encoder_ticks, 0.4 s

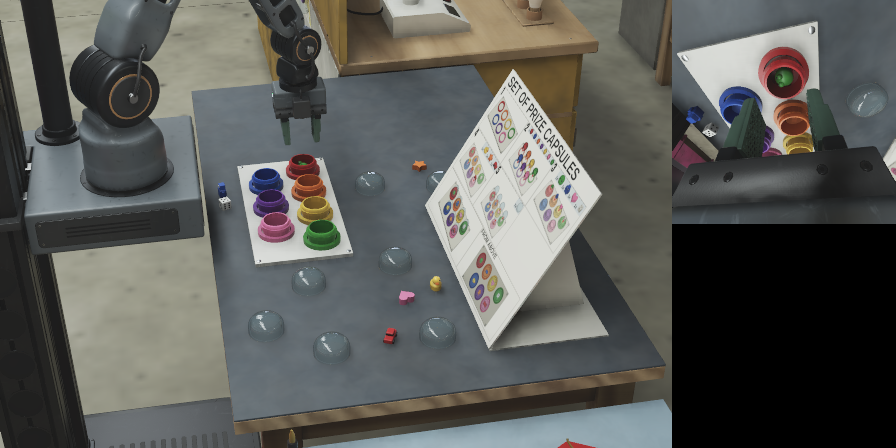R joints -28 28 126 0 26 -62, 381 169 85, 1 1 -100, 100 0 1, 44. Torso joints 583. Base. Camera 171 -1670 1084, 12 83 -55, 99 -16 -2
1733,2364,3479,2052,2339,1339,44,583,0,0,2048

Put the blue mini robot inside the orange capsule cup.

1733,2353,3480,2052,2351,1339,44,583,0,0,2048
